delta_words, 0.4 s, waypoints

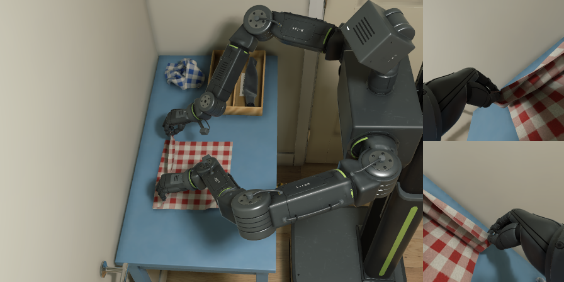R -237 1298 1028, -31 95 3, -95 -31 8, 0, tips 13 40 102, 18 50 106, 3 46 104, -10 43 102, -24 44 91. L -244 1291 795, -37 93 3, 92 38 -8, 0, tips 15 -40 103, 18 -47 106, 3 -43 104, -10 -39 103, -23 -42 92. Base. Camera 2154, -6 79 60, 100 8 0

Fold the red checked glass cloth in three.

R right 24 down 29 near 3 tipnear 1 tipright 4t502512494i500487495m501498499l500500500 L right 31 down 33 near 4 tipright 1t499496498i499509497m501502499r500500500l500501500 B500500500
